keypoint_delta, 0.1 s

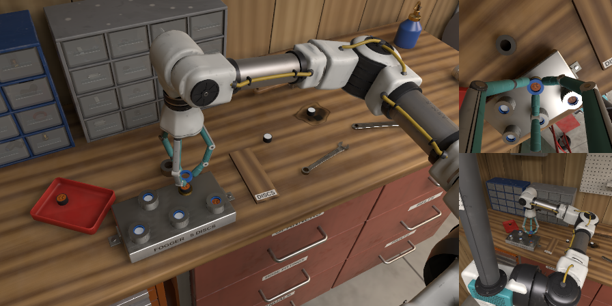R -71 646 555, 0 100 0, 76 0 -65, 24, tips 0 -18 199, 16 9 199, -17 10 200. Camera 725, 3 72 69, 100 -4 0

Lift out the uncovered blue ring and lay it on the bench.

R508492551512500490489500509t500507498i490494496m510494497
